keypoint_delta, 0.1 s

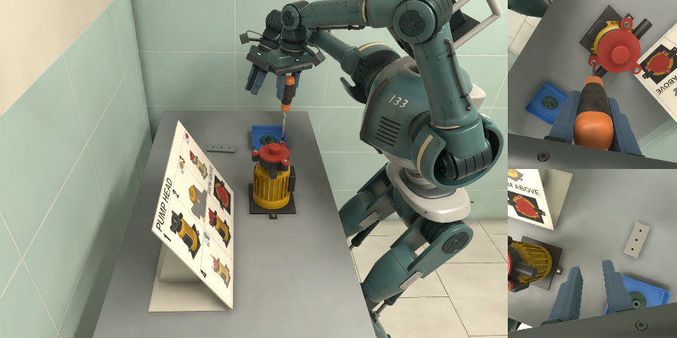R 8 530 1138, -35 91 -23, -53 1 85, 24. L 100 470 985, -5 100 7, -87 -1 -49, 29. Base. Camera 808, 2 59 80, 100 -3 0

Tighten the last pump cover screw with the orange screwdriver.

R500500500 L498507499527500519480500484
